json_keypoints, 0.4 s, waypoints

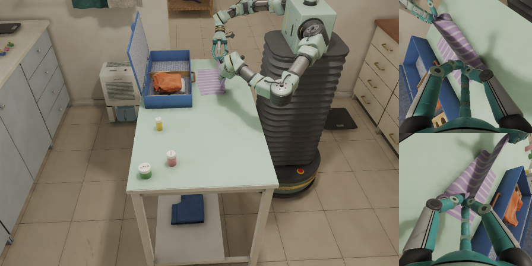R 454 -120 935, 6 70 -71, 94 21 28, 8, tips 0 -14 146, -2 1 146, -17 9 145. L 446 113 955, 5 -70 -71, -93 22 -28, 4, tips 0 -2 145, 13 -6 148, -11 -8 143. Base. Camera 650 1597 1855, -3 -75 -66, -100 5 -1
{"right": {"points": [446.9, -203.9, 1020.2, 441.4, -122.8, 930.9, 467.2, -117.1, 938.7], "thumb": [0.0, -13.6, 146.4], "index": [-2.2, 1.1, 146.1], "middle": [-16.9, 9.3, 144.8]}, "left": {"points": [439.7, 196.4, 1040.7, 434.9, 115.3, 951.6, 457.3, 110.0, 958.5], "thumb": [0.0, -2.0, 144.8], "index": [13.3, -5.7, 148.0], "middle": [-11.2, -7.6, 143.2]}, "base": [0.0, 0.0, 0.000]}

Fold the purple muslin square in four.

{"right": {"points": [469.9, -205.8, 1008.6, 467.3, -123.2, 920.7, 490.9, -119.6, 926.8], "thumb": [0.0, -6.3, 143.1], "index": [-10.2, -5.7, 140.0], "middle": [-11.6, 6.6, 142.2]}, "left": {"points": [465.6, 198.5, 1027.3, 464.1, 115.2, 940.4, 483.2, 111.9, 945.5], "thumb": [0.0, -5.5, 142.5], "index": [-1.0, 1.1, 140.3], "middle": [-9.4, -5.8, 142.0]}}
